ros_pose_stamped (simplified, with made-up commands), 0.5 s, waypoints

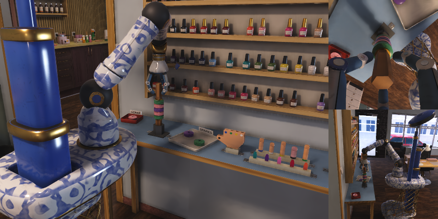R 505 43 228, -1 -1 -100, -96 -29 1, 41, tips 0 -29 146, 24 14 147, -24 14 147. Base. Camera -602 -709 563, 80 52 -31, 55 -84 0
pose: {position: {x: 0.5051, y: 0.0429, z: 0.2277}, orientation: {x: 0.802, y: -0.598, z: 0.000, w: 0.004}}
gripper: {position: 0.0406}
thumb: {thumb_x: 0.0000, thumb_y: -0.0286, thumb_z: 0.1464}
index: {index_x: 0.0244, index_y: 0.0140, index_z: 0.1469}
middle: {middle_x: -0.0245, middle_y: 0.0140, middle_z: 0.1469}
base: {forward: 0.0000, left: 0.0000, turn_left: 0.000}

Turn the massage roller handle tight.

pose: {position: {x: 0.5061, y: 0.0430, z: 0.2274}, orientation: {x: 0.801, y: -0.598, z: 0.000, w: 0.004}}
gripper: {position: 0.0074}
thumb: {thumb_x: 0.0000, thumb_y: -0.0059, thumb_z: 0.1386}
index: {index_x: -0.0025, index_y: -0.0015, index_z: 0.1337}
middle: {middle_x: 0.0022, middle_y: -0.0012, middle_z: 0.1339}
base: {forward: -0.0001, left: -0.0001, turn_left: 0.000}
